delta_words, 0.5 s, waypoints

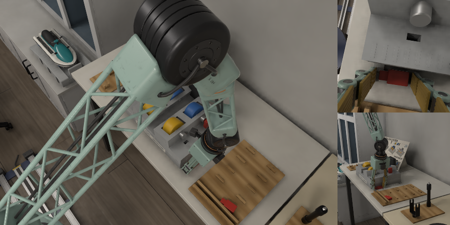R 130 1072 491, -16 98 13, 73 3 69, 76. Camera 1092, 2 82 57, 100 -2 0

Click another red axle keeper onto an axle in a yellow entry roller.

R right 0 close 23
